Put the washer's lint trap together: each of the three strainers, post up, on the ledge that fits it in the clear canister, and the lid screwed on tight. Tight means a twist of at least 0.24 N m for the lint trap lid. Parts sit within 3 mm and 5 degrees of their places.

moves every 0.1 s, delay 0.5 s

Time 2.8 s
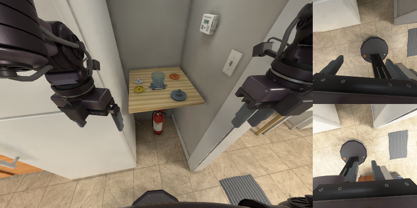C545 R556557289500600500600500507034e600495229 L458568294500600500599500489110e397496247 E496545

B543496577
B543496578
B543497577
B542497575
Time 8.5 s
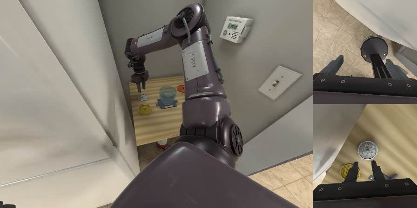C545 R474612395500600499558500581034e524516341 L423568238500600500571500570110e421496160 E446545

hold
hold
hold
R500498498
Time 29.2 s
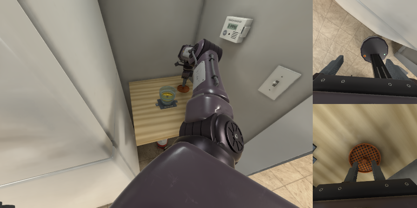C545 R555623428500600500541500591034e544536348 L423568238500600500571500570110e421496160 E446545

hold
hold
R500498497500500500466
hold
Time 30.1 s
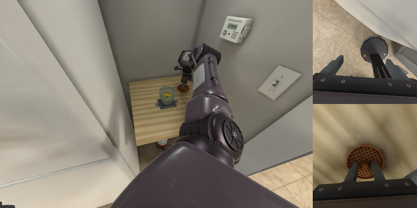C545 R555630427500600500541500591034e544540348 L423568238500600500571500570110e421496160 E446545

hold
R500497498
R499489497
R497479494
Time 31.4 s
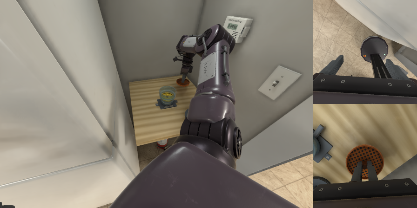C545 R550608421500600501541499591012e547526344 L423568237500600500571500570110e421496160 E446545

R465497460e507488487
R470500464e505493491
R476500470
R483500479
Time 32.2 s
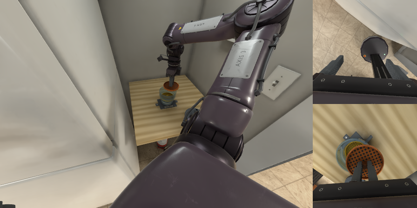C545 R522597390501600501541499591012e561509328 L423568238500600500571500570110e421496161 E446545

hold
hold
R501504498
R501510498
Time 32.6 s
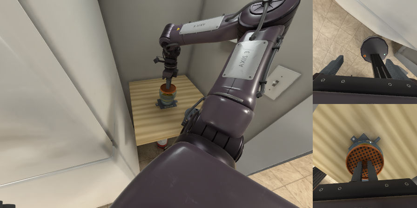C545 R518598385500600500541500591012e563509327 L423568238500600500571500570110e421496161 E446545

R500514499
R500516499
R500516498
R501513498
R501509498
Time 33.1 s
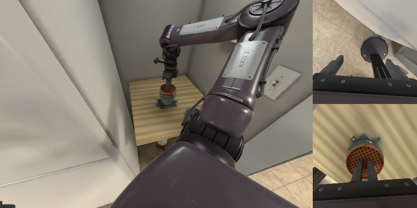C545 R518599385500600500541500591012e563510327 L423568238500600500571500570110e421496161 E446545

R500506498
hold
hold
hold
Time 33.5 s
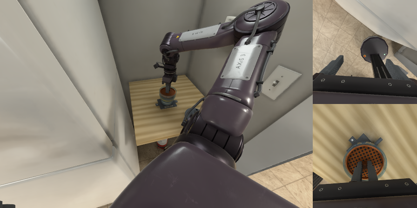C545 R518606385500600500541500591012e564513329 L423568238500600500571500570110e421496160 E446545

hold
R501499499
hold
R501499499
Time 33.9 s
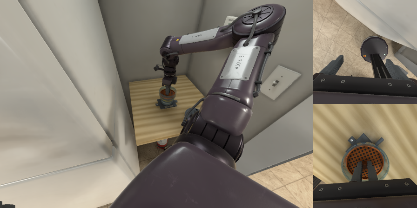C545 R518609385500600500541500591012e564515330 L423568238500600500571500570110e421496161 E446545

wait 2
R500499498500500500540
R500499498500500500540
R500499498500500500540
R501499499500500500540
R501499499500500500540
R500499498500500500540
R500499498500500500529
hold
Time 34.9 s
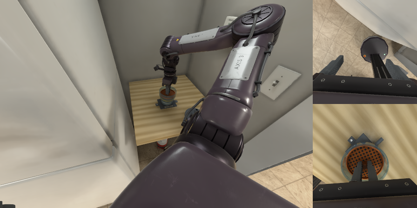C545 R518609385500600500541500591012e564515330 L423568238500600500571500570110e421496161 E446545

hold
hold
hold
hold
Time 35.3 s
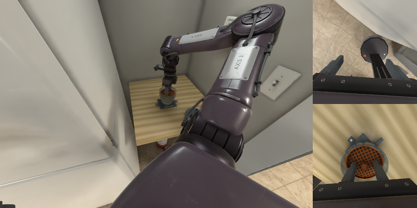C545 R518609385500600500541500591051e564515330 L423568238500600500571500570110e421496161 E446545

R500497498
R500490498
R502480498501499500500
R507470494501491500500
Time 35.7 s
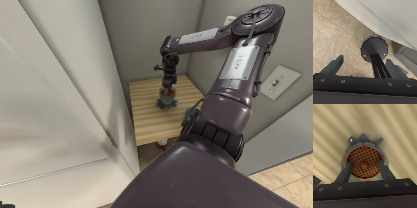C545 R518609385500600500541500591066e564515330 L423568238500600500571500570110e421496161 E446545

R514465488500481500500e503477478
R526473479500470500500e510478470
R537487471500462500500e520485464
R543498468499459500500e528496465
R544502468499458500500e530504467
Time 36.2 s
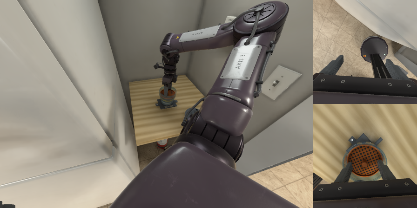C545 R518605385500600500541500591066e564513329 L423568238500600500571500570110e421496160 E446545

R543508469500457500500e528507467
R541513469500457500500e525510468
R536520471500458499500e523514474
R531526475500458499500e520516480
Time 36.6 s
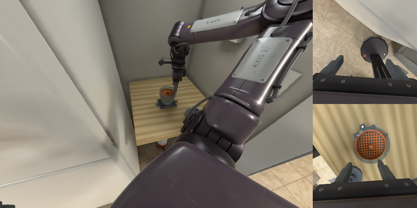C545 R529594377500600501499499600066e570504315 L423568238500600500571500570110e421496161 E446545

R524527481500457500500e513513487
R517525487500459500500e510512493
R510518492500467499500e508512498
R505512494500476499500e504507500
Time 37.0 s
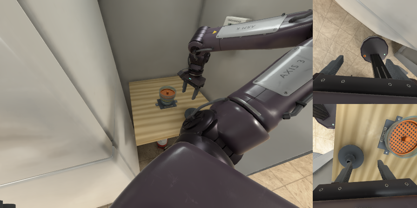C545 R547598364499600500439499579066e582507300 L423568238500600500571500570110e420496161 E446545

R503506496500487500500
hold
hold
R500499499500500500500
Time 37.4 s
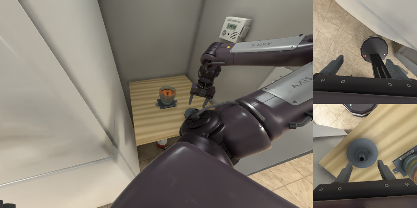C545 R558610356499600500404500528066e589514293 L423568238500600500571500570110e420496161 E446545

R500499499
R500500499
R500507499
R500516499501500499500
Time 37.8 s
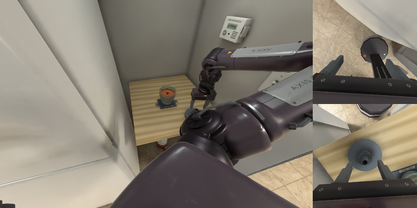C545 R560613355500600500400500505066e591515293 L423568238500600500571500570110e420496161 E446545

R500523500
R500525500
R500520499
R501513498
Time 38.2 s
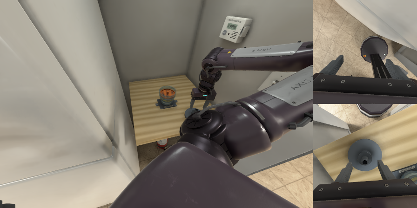C545 R560613355500600499400500505066e591515293 L423568238500600500571500570110e420496161 E446545

R501506498
hold
hold
hold
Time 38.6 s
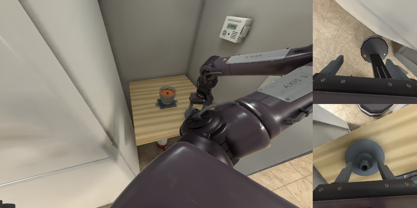C545 R560624355501600500400501505066e591519298 L423568238500600500571500570110e420496161 E446545

R500499499500500501460
R500499499500500500460
R500499499500500500460
hold
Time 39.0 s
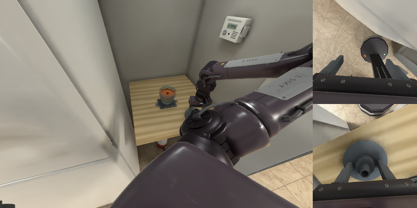C545 R560627355501600500400501505066e591519299 L423568238500600500571500570110e420496161 E446545

hold
R500499499500500500460
R500499499500500500490
R501499499500500500490
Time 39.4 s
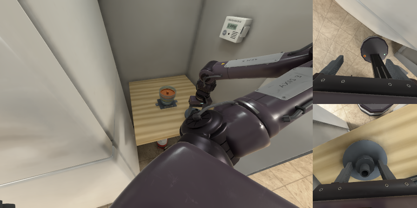C545 R560627355501600500400501505066e591519299 L423568238500600500571500570110e420496161 E446545

R500497499501500500490
R499490499
R498480500500499500500
R496466502500491500500
R492455504500481500500e495487493
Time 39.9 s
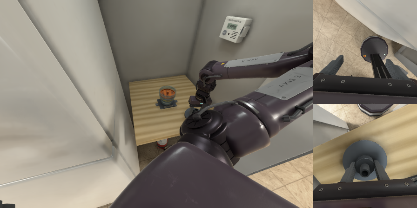C545 R560627355500600500400500505047e591519299 L423568238500600500571500570110e420496161 E446545

R487452508500470500500e491485499
R480454513499462500500e486483507
R472462519499458500500
R465471524500457500500
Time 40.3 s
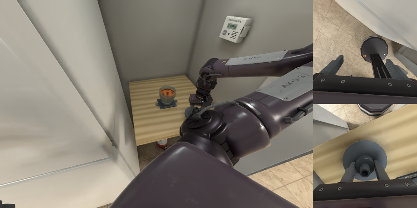C545 R559622356500600500400500505047e591518297 L423568238500600500571500570110e420496161 E446545

R460483528500457500500
R457492529500457501500
R458497529500457501500
R461499528500458500500
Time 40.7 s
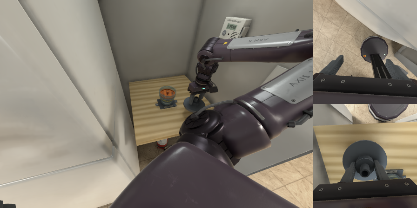C545 R553603360500600500407500463047e587511296 L423568238500600500571500570110e420496161 E446545

R466500523500458500500
R472500518501459501500
R481499512501466501500
R488499507500476501500
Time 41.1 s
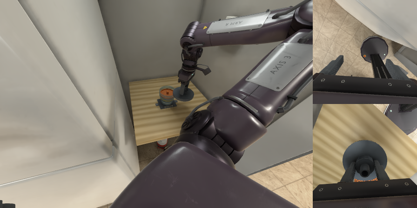C545 R536594372500600499450500414047e576506310 L423568238500600500571500570110e421496161 E446545

R495498503500487500500
hold
hold
R500499498
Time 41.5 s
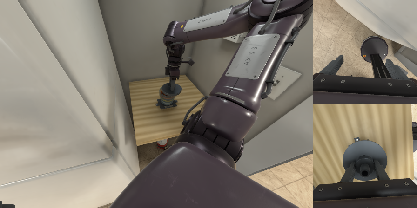C545 R521595383501600499511499401047e562504321 L423568238500600500571500570110e421496160 E446545

hold
hold
R500503498501500501500
R499506497
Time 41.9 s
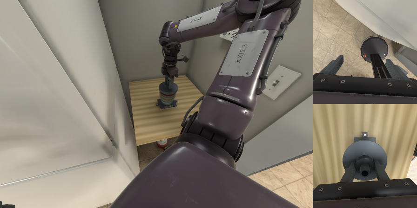C545 R518595386501600499534499406047e557502323 L423568238500600500571500570110e421496160 E446545

R500507498
R501506498
R501505498
R500504498
hold
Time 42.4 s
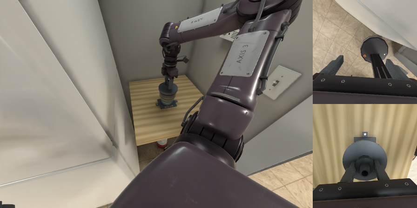C545 R518596385500600500534500406047e558503323 L423568238500600500571500570110e421496161 E446545

hold
hold
R500500498500522500500
R500500498500544500500
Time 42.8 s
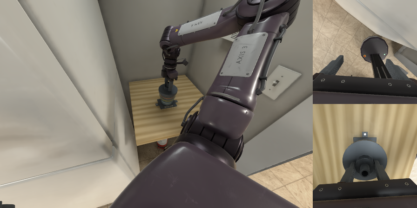C545 R518599385500600500534500406047e559504324 L423568238500600500571500570110e421496161 E446545

R500500498501552500500
R500500498501552500500
R500500498500552500500e504508505
R500500498500553500500e501504504
R500500498500553500500e499502502
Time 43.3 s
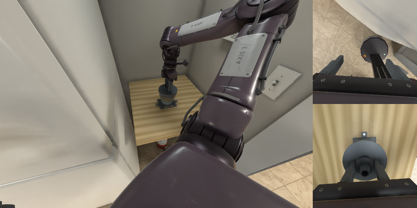C545 R518599385500600500521500402047e559505325 L423568238500600500571500570110e421496161 E446545

R500500498500552500500e499502502
R500500497500552500500e497499501
R499500497500552500500
R499500497500552500500e497500502
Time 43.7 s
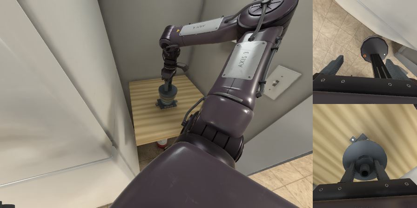C545 R518599385500600500446500416047e563510327 L423568238500600500571500570110e421496160 E446545

R499500497500552500500e496498502
R499500497500552500500e496499502
R499500497500552500500e498502503
R499500497500552500500e498502503
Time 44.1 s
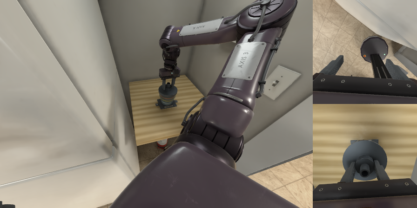C545 R518600385500600500401500489047e563511328 L423568238500600500571500570110e421496160 E446545

R499500497500552500500e496500502
R499500497500552500500e497501502
R499500497500552500500e498502503
R499500498499552500500e499502503
